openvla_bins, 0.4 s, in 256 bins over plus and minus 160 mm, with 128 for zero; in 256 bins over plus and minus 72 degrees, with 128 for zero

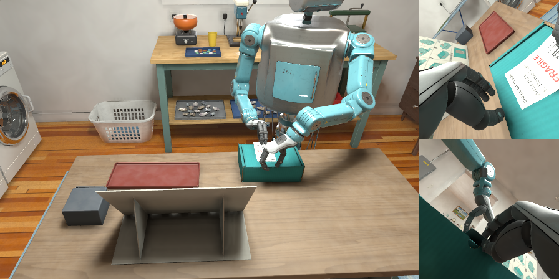R 224 16 1246, 8 90 -43, 4 -44 -90, 0, tips 15 46 120, 21 61 125, 5 61 125. L 237 98 1118, 0 84 54, 98 -10 16, 28, tips 18 -28 123, 21 -71 125, 4 -71 125. Base. Camera 1592, 0 -82 -57

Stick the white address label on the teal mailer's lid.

127 122 121 124 128 128 65 128 120 129 128 128 128 128 128 128 127 123 125 128 128 128 106 127 132 128 128 128 128 128 128 128 128 128 128
